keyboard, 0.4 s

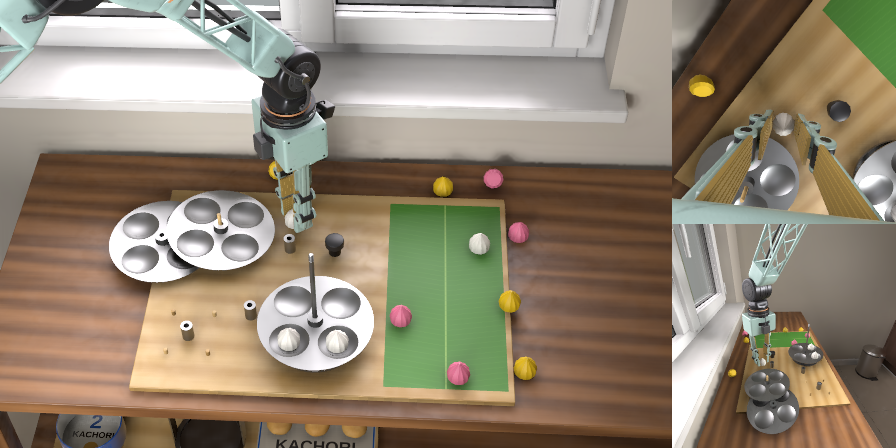R -105 1450 1326, 0 100 0, 49 0 -87, 36. Base. Camera 1509, -2 75 67, 100 2 0

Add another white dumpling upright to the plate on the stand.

> d9 r46 s47 e11 x1
